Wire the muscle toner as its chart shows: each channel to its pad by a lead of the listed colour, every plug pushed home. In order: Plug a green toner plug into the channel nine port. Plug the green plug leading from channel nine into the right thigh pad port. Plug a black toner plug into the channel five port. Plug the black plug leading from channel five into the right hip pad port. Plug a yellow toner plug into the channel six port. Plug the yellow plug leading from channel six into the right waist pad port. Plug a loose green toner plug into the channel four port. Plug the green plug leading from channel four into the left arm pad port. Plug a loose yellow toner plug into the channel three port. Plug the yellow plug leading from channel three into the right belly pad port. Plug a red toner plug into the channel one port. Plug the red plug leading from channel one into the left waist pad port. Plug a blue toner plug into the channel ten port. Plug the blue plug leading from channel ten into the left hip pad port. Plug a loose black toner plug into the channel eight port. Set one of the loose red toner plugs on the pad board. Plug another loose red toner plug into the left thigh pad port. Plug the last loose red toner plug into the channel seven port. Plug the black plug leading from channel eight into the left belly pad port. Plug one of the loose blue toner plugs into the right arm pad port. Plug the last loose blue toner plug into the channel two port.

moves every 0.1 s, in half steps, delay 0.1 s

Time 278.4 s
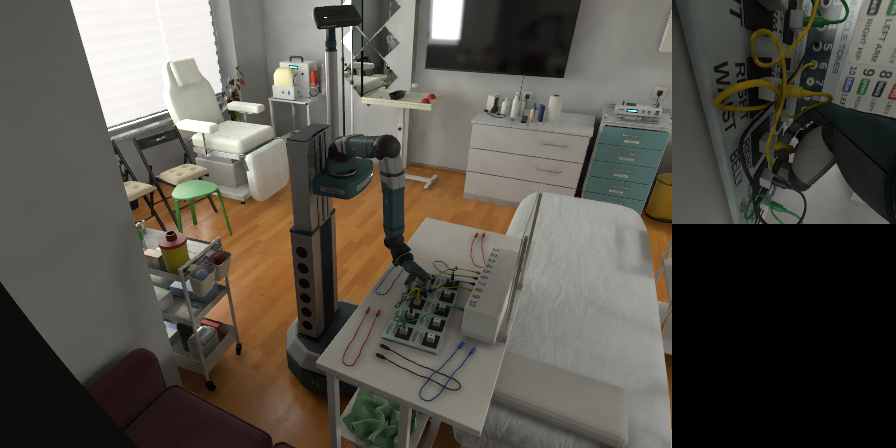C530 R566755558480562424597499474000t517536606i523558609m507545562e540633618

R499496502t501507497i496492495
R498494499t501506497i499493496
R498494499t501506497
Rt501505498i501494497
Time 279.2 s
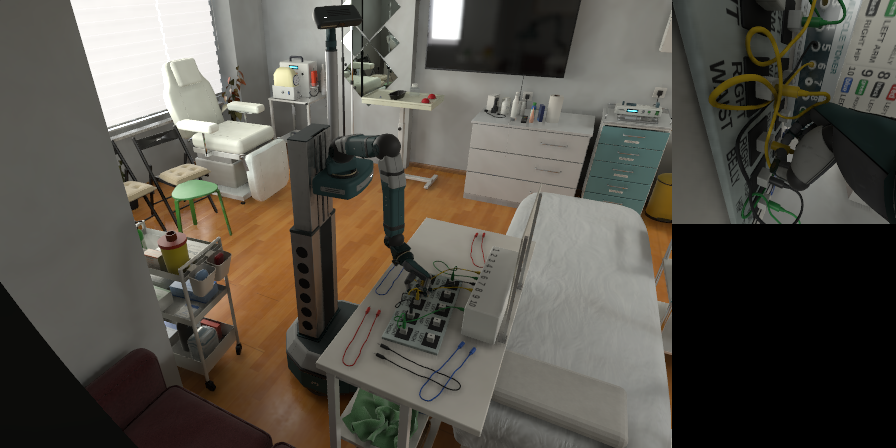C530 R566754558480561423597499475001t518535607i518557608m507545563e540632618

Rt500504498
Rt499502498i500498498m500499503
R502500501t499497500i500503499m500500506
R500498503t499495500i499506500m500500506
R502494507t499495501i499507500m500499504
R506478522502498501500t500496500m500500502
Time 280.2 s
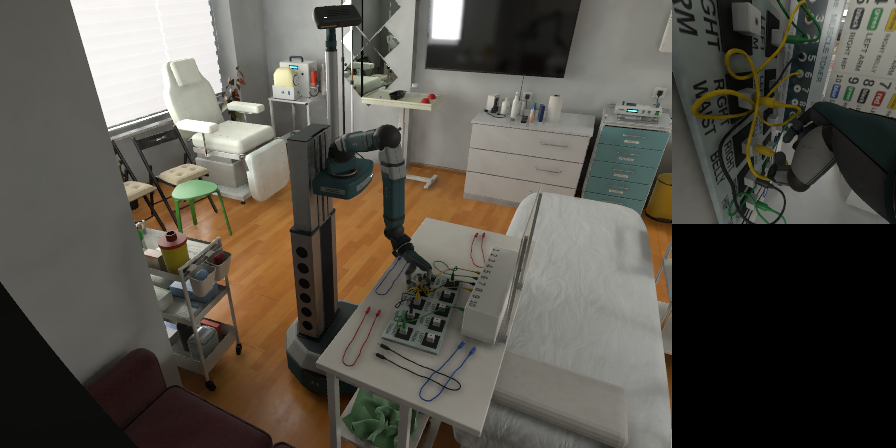C530 R568742565483561423598499478009t518530607i518564608m506544574e539618625

R561436532517502480500
R593464546526504472500
R613488559531504465500
R621498572535506463500
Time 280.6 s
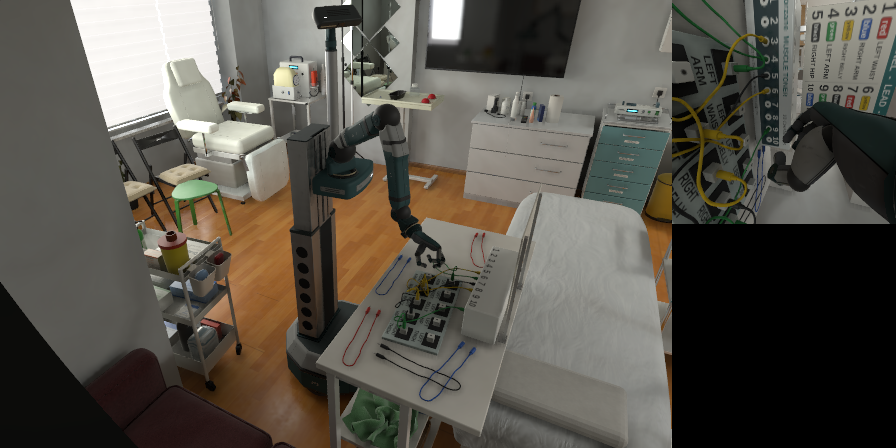C530 R583731574493573432596487476009t518530607i518564608m506544574e543609635

R619502581539506464500
R616500588539506467500
R612502595540506470500
R607502601541506471500
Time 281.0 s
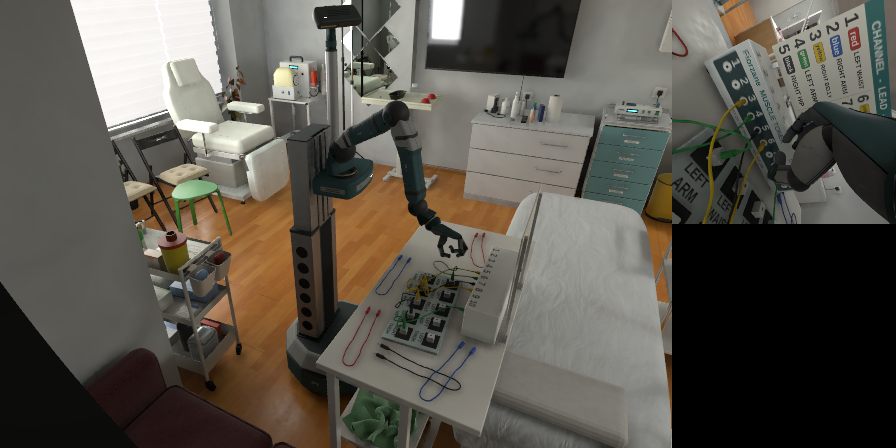C530 R608731591511589455589471465009t518530607i518564608m506544574e553609643

R600502606541506471500
R596500613542506474500
R589500615544506478500
R583502621544506480500
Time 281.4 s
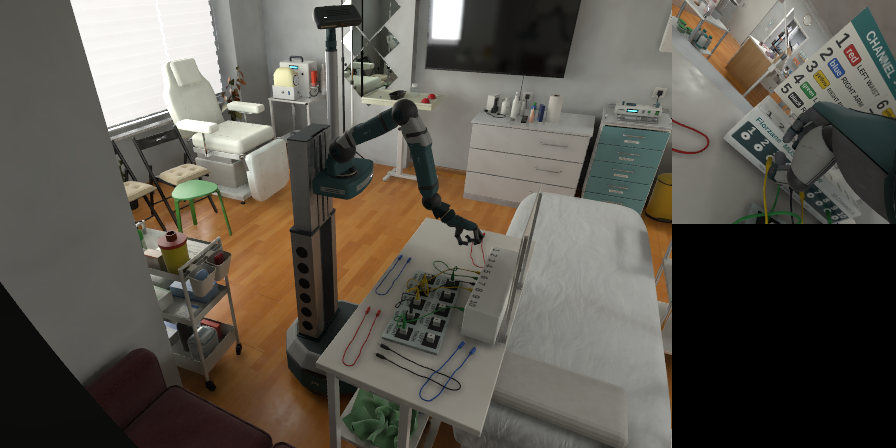C530 R630732614528594483581467451009t518530607i518564608m506544574e561611653

R576502626543506482500
R569500628543506485500
R563500631545508486500
R556500633544508488500
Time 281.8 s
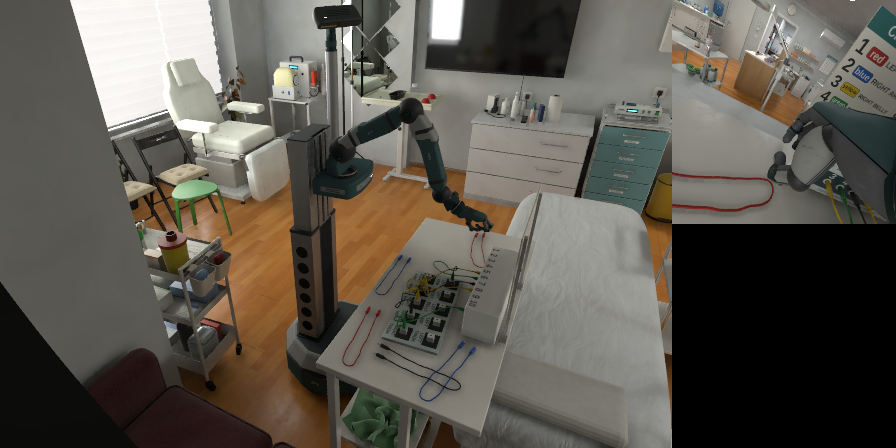C530 R646732641539591511574476438009t518530607i518564608m506544574e568613665

R548504637544506490500
R541512637542506494500
R535526628541506495500
R522562591530504497500
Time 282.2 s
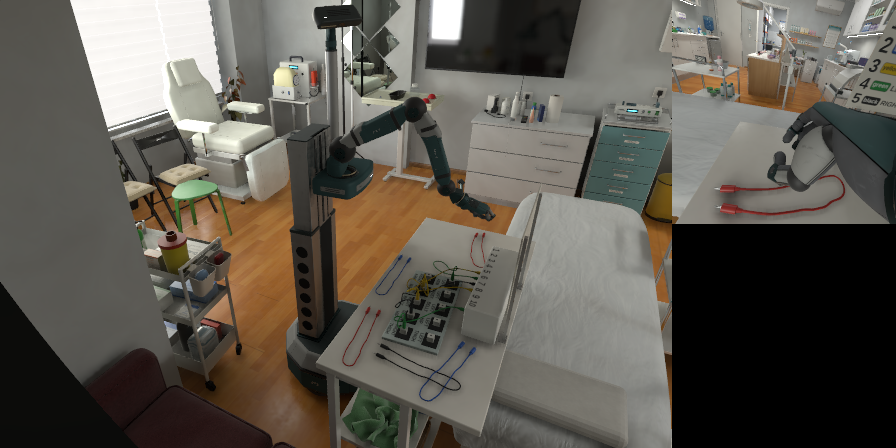C530 R656734670546581536570493429009t518530607i518564608m506544574e573617677

R510598554516502499500
R503606522
R501594506503500500500
R497572500
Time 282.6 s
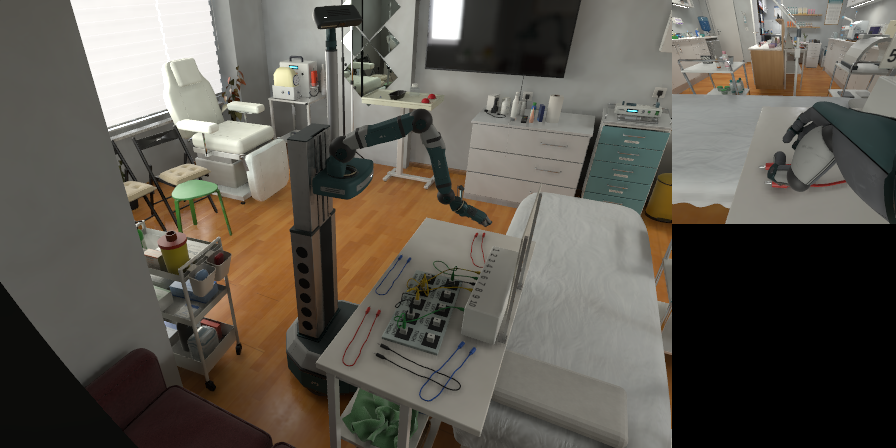C530 R658753681546577544569500427009t518530607i518564608m506544574e581634680

R498550499
R498526499
R500508497
hold
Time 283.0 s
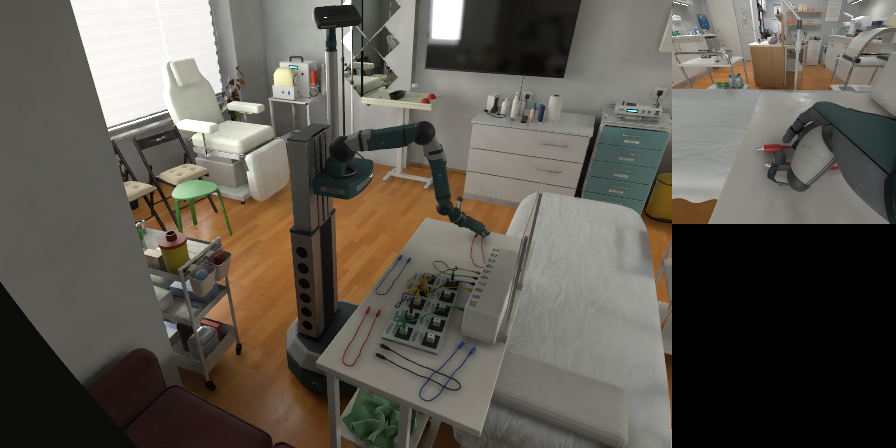C530 R658762681547576544569501427009t518530607i518564608m506544574e583641680

hold
hold
hold
R521508508494492505500
R541516515487486510500
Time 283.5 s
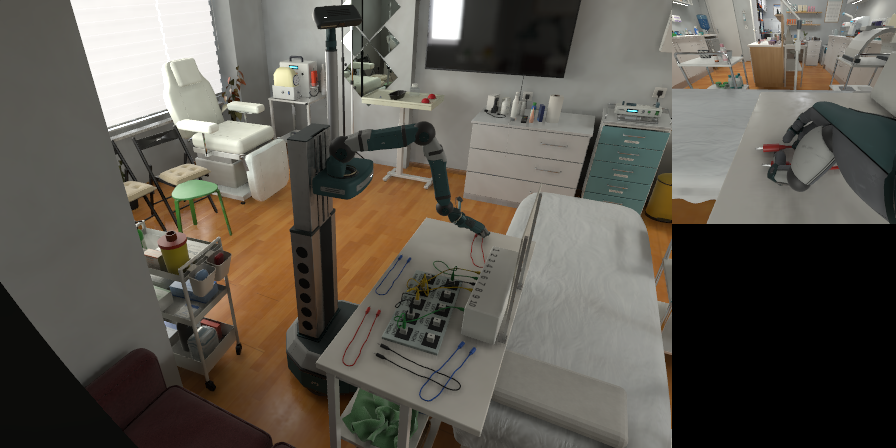C530 R660763681545578544570500428009t518530607i518564608m506544574e583641680

R535528513490488510500
R515532506
R503520500
hold
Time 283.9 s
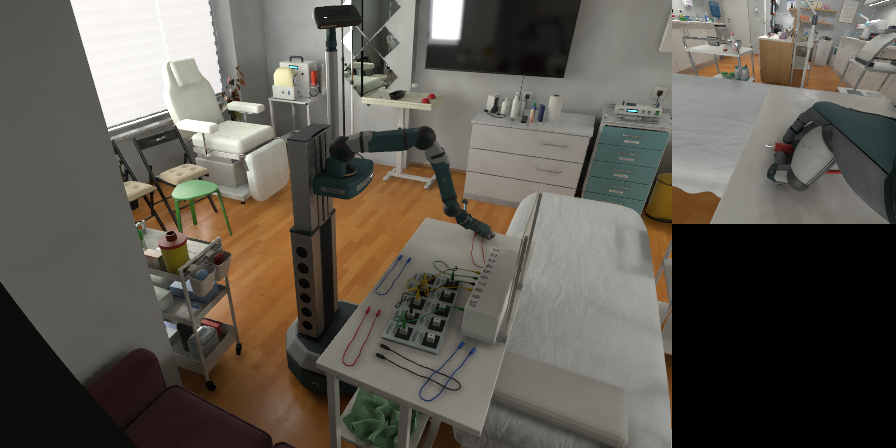C530 R664767683539582543574500432008t519530607i518564608m506544574e584646681

R498508499t499500499
Rt499505499i500495500
Rt499505500
Ri500495500
